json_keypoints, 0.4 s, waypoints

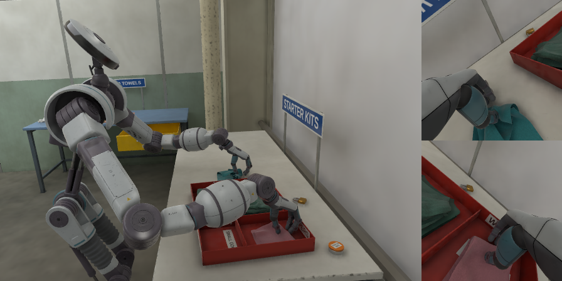R 800 -330 831, 0 0 -100, 98 18 0, 28, tips 21 34 153, 30 82 154, 6 82 155. L 763 276 827, 0 -1 -100, -99 14 0, 28, tips 21 -34 153, 30 -82 155, 6 -82 155. Base. Camera 400 -1340 1539, 11 95 -29, 99 -13 -4
{"right": {"points": [799.6, -329.1, 951.0, 776.5, -334.0, 830.9, 823.6, -325.2, 831.0], "thumb": [20.9, 33.9, 153.1], "index": [29.7, 82.0, 154.4], "middle": [6.0, 82.4, 154.8]}, "left": {"points": [762.9, 276.6, 947.4, 739.6, 279.3, 827.3, 786.6, 272.5, 827.4], "thumb": [21.1, -34.0, 153.2], "index": [30.0, -81.7, 154.5], "middle": [5.6, -82.1, 154.8]}, "base": [0.0, 0.0, 0.000]}

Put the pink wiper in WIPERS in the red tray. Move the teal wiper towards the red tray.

{"right": {"points": [802.5, -329.2, 961.6, 774.4, -335.1, 841.5, 832.0, -324.4, 841.8], "thumb": [21.8, 27.5, 153.1], "index": [29.8, 88.5, 154.5], "middle": [6.0, 89.6, 154.6]}, "left": {"points": [767.3, 276.0, 958.0, 738.8, 279.4, 838.0, 796.4, 271.1, 838.1], "thumb": [21.0, -27.6, 153.2], "index": [30.0, -88.6, 154.6], "middle": [5.6, -88.2, 154.6]}, "base": [0.0, 0.2, 0.000]}
